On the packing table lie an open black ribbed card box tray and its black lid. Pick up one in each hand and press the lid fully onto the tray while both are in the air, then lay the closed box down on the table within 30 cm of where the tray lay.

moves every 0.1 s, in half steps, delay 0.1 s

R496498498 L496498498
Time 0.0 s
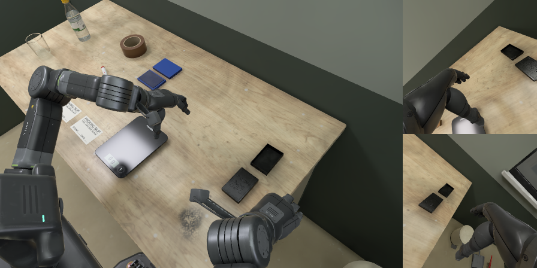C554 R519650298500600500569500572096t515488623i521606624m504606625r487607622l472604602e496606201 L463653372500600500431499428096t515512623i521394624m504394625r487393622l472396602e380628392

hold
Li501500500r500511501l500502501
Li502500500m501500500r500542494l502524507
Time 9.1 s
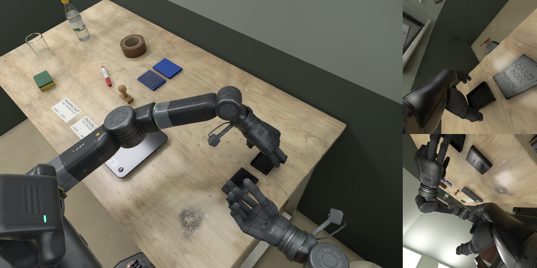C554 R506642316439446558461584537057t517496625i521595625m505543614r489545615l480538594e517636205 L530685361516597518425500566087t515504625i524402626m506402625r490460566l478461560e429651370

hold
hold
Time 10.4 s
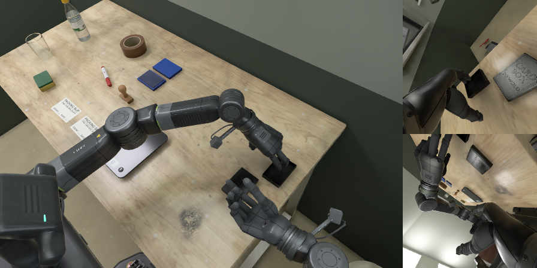C554 R506642317439446558461584537057t517496625i521595625m505543614r489545615l480538594e517636205 L532686358517597518426500567087t515504625i524402626m506402625r490460566l478461560e431651368

L532548451
L514554476
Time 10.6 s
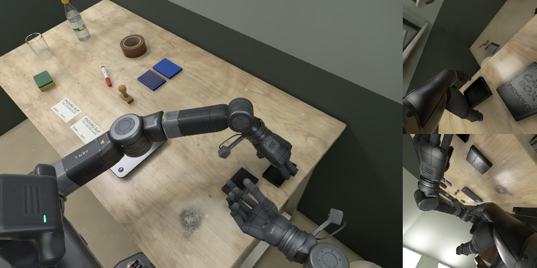C554 R506642316439446558461584537057t517496625i521595625m505543614r489545615l480538594e517636205 L537689352516597518427500568087t515504625i524402626m506402625r490460566l478461560e435650361

L504542491
L496524498
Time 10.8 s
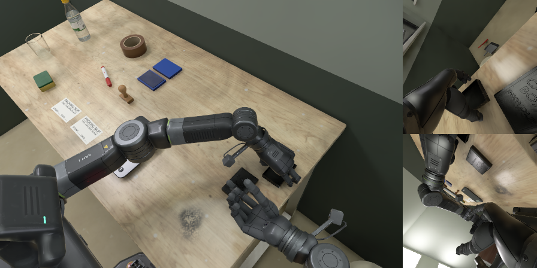C554 R506642316439446558461584537057t517496625i521595625m505543614r489545615l480538594e517635205 L538695350516597518426500568087t515504625i524402626m506402625r490460566l478461560e437653359

hold
hold
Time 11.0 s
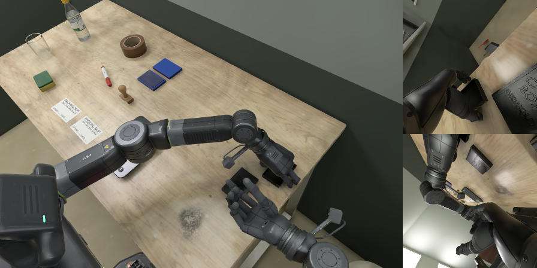C554 R506642316439446558461584537057t517496625i521595625m505543614r489545615l480538594e517635205 L538696350517597518426501568087t515504625i523402625m506402625r490460566l478461560e437655359

L498504499
hold
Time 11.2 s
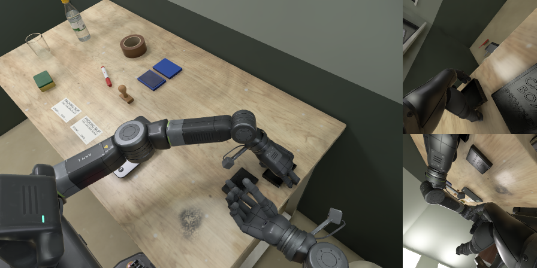C554 R506642316439446558461584537057t517496625i521595625m505543614r489545615l480538594e517635205 L538696350517597518426501568087t515504625i523402625m506402625r490460566l478461560e437655359

hold
hold
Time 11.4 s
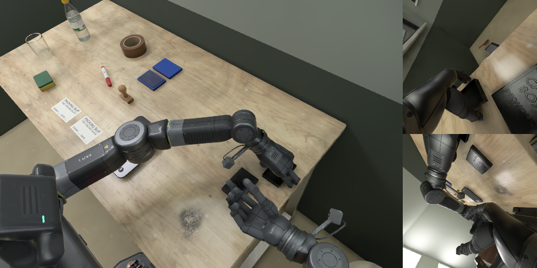C554 R506642316439446558461584537057t517496625i521595625m505543614r489545615l480538594e517635205 L539696350517597518426501568087t515504625i523402626m506402625r490460566l478461560e437655359

L496500500t500496500i501504500m500505500
L496494500
Li501505500m500505500
L496494500t500497500i500505500m500505500
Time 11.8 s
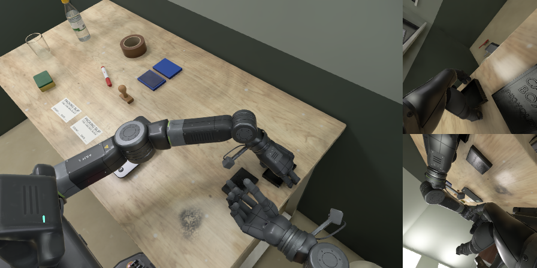C554 R506642316439446558461584537057t517496625i521595625m505543614r489545615l480538594e517636205 L539696350517597518426501568081t515501625i524404625m506406625r490460566l478461560e437655359

Lt500497500i500505500m501505500
R496496500 Lt500497500i500505500m501505500
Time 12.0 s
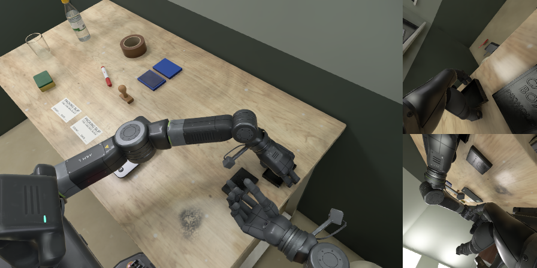C554 R506642316439446558461584537057t517496625i521595625m505543614r489545615l480538594e517635205 L539696350517597518426500568077t515499625i524407625m506408625r490460566l478461560e437655359

Lt500497500i500505500m500505500
Lt500497500i500505500m500505500
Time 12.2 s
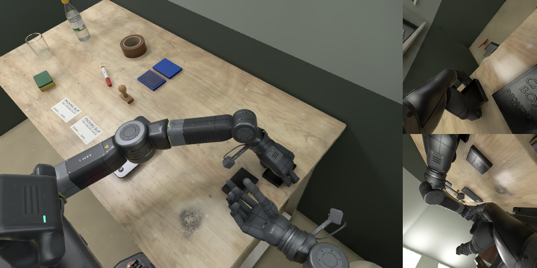C554 R506642316439446558461584537057t517496625i521595625m505543614r489545615l480538594e517635205 L538696350517597518426500568073t515498625i524410625m506411625r490460566l478461560e437654359

Lt500497500i500505500m500505500
Lt500497500i500505500m500505500
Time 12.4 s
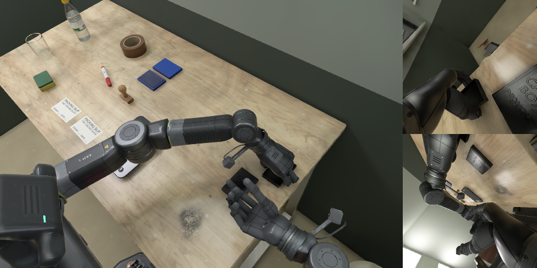C554 R506642316439446558461584537057t517496625i521595625m505543614r489545615l480538594e517635205 L538696350517597518426500568066t515496625i524414625m506415625r490460566l478461560e437654359

Lt500497500i500505500m500505500
Lt500502500i500505500m500501500
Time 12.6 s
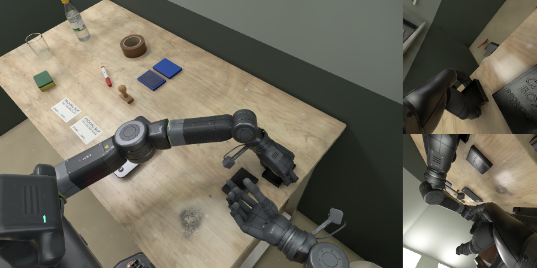C554 R506642316439446558461584537057t517496625i521595625m505543614r489545615l480538594e517635205 L538696350517597518426500568062t515494625i524417625m506418625r490460566l478461560e437654359

Li500505500m500499500
L496496498t500495500i500501500m500502500
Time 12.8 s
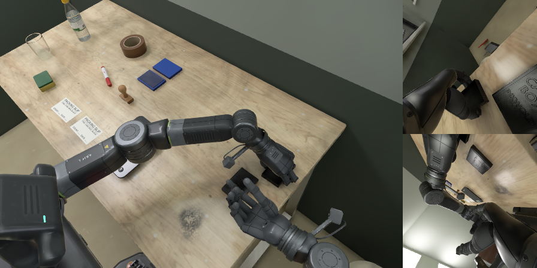C554 R506642316439446558461584537057t517496625i521595625m505543614r489545615l480538594e517635205 L538696350517597518426500568061t515495625i524419625m506419625r490460566l478461560e437654359

L496486498t500488500i499501500m500505499r500500498l501500498
L496472500t501484500i499504500m500507499r500500497
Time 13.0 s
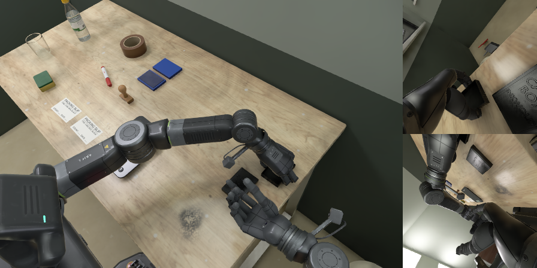C554 R506642316439446558461584537057t517496625i521595625m505543614r489545615l480538594e517635205 L538696350517597518426500568062t515496625i524420625m506419625r490460566l478461560e437654359

L491450505t501487500r500500497l501500497
L487436509t500487499i500507499m500508498r500500497
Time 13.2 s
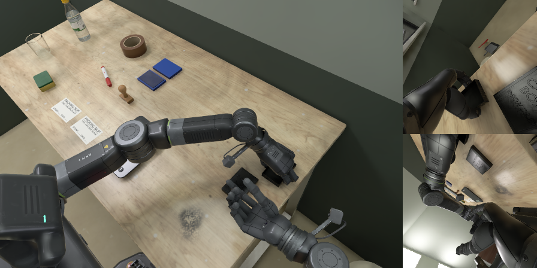C554 R506642316439446558461584537057t517496625i521595625m505543614r489545615l480538594e517635205 L539694350517597518426500568059t515493625i524419625m506419625r490460565l479461559e437653358

L487450509r500500497l500500498
Lr500500497l500500498
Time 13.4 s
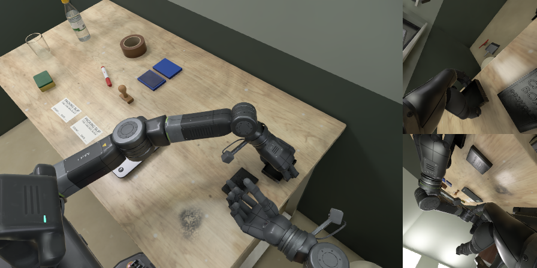C554 R506642316439446558461584537057t517496625i521595625m505543614r489545615l480538594e517635205 L538689350517597518426500568059t516493625i523419626m506419625r490460563l479461557e437650359

L496496500
Lm499506499r500500497l500499498
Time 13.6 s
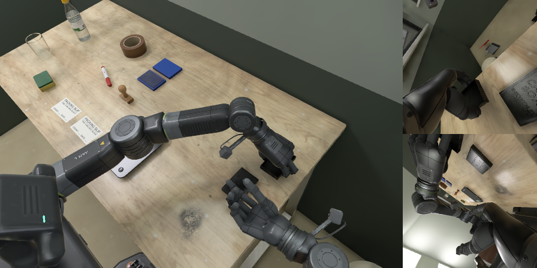C554 R506641316439446558461584537057t517496625i521595625m505543614r489545615l480538594e517635205 L537685351517597518426500568059t515493625i524420625m507420625r490460561l479461556e437649359

hold
R495496502 L487480498495500496500r500499498l500499498
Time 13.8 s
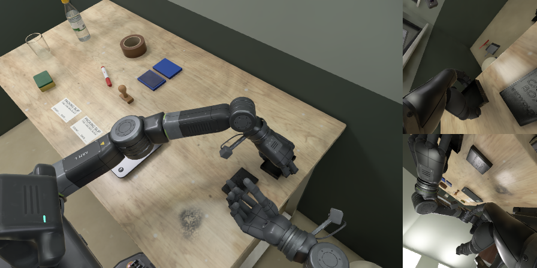C554 R506642316439446558461584537057t517496625i521595625m505543614r489545615l480538594e517635205 L537685351517597518426500568059t515493624i524420625m506420625r491460559l479460554e437649359

R488492506 L470450499486500487500e461486559
R484488510 L449424500479500479500e430480591
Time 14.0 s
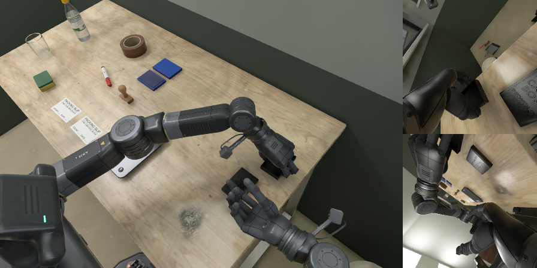C554 R506642316439446558461584537057t517496625i521595625m505543614r489545615l480538594e517635205 L537684351517597517427501568059t515493624i524420625m506420625r491460558l479459553e436649360

R483486512 L429414499475500473500t501486500r499499499l500499499e411484602
R486486511 L419414494474502472500e404494594
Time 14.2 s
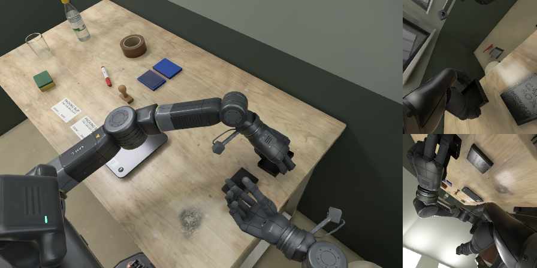C554 R505641317439446558461584537057t517496625i521595625m505543614r489545615l480538594e517635205 L533677351524596511427510567059t515493624i524420625m506420625r491459557l479459552e429647369

R488488507 L414414490474502472500e406504581
R489492508 L413418487471502473500r500498499l500500499e409514569
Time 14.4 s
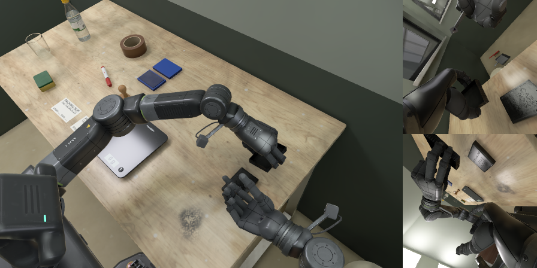C554 R504640318439446558461584537057t517496625i521595625m505543614r489545615l480538594e517634206 L528671351531595506428519566059t515493625i524420625m506420625r490459557l478459552e420646379

R490492506 L413418487471502473500
R489492508 L411422486471502473500
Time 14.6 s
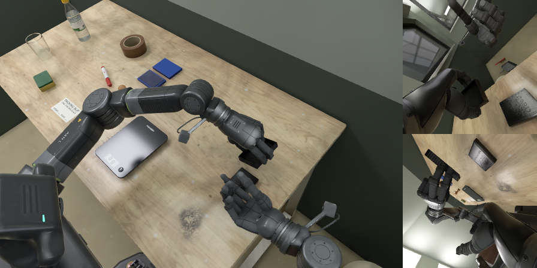C554 R503639319439446558461584537057t517496625i521595625m505543614r489545615l480538594e517633207 L518661349542591495432535564059t515493625i524420625m506420625r490458556l478458551e410646386

R489490508 L413422483474502472500
R490490506 L413424478474500472500
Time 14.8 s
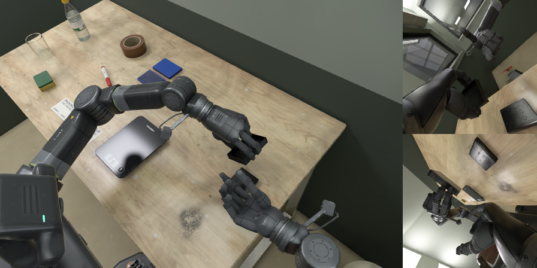C554 R502638320439446558461584537057t517496625i521595625m505543614r489545615l480538594e517633207 L510653347550585487436547560059t515493625i524420625m506420625r490457556l478458551e402648391

R491492505 L413424474473502474500e422516529
R491492505 L414426467471502473500e427512523
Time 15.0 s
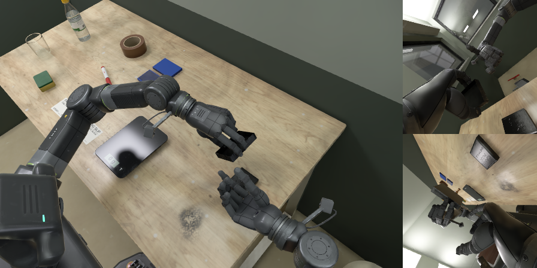C554 R502638321439446558461584537057t517496625i521595625m505543614r489545615l480538594e517632208 L504647345556581481440555557059t515493625i524420625m506420625r490457556l478458551e394650394

R490492506 L419428461474502472500e434506517
R490492506 L436440449475502474500e448496511
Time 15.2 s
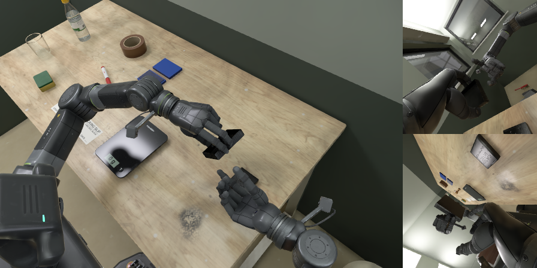C554 R501637321439446558461584537057t517496625i521595625m505543614r489545615l480538594e517632208 L494638341565571472447568550059t515493625i524420625m506420625r490457556l478458551e386651397

R491494505 L458454435478500476500e468472502
R494494504 L484472428482500482500e487450496
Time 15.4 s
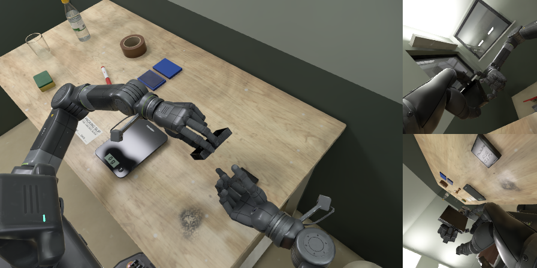C554 R500637322439446558461584537057t517496625i521595625m505543614r489545615l480538594e517632208 L489633338570564468452575546059t515493625i524420625m506420625r490457556l478458551e380651398

R495496502 L505494434490502489500e518464491
R495494502 L518506449e539496492
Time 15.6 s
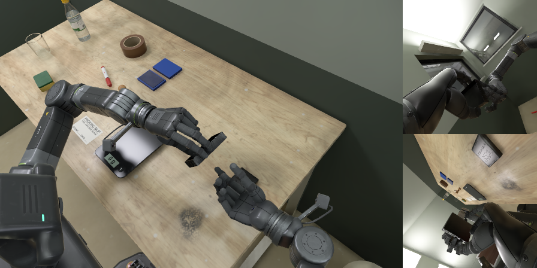C554 R500636322439446558461584537057t517496625i521595625m505543614r489545615l480538594e517631209 L486629332575556464458581540059t515493625i524420625m506420625r490457556l478458551e378646398

L516508472498502499500e533510496
Le514506498
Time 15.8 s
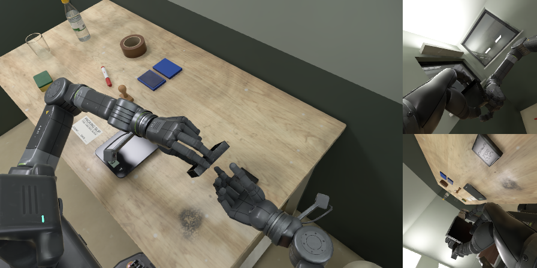C554 R499636322439446558461584537057t517496625i521595625m505543614r489545615l480538594e517631209 L488629324576553462461584538059t515493625i524420625m506420625r490457556l478458551e382645397

hold
hold
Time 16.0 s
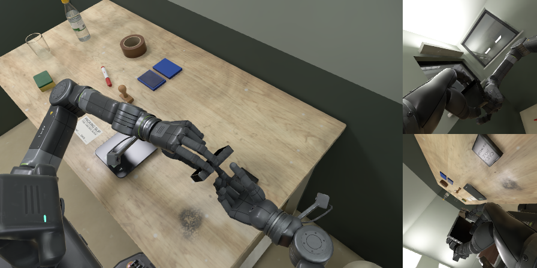C554 R500636323439446558461584537057t517496625i521595625m505543614r489545615l480538594e517631209 L489629323576553461461584538059t515493625i524420625m506420625r490457556l478458551e384645397

L496498498
hold
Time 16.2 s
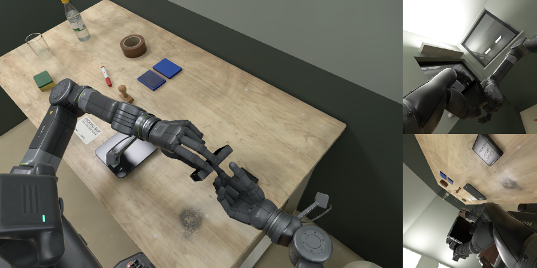C554 R499635323439446558461584537057t517496625i521595625m505543614r489545615l480538594e517631209 L489629323576553461461584538059t515493625i524420625m506420625r490457556l478458551e383645397

hold
R499498502
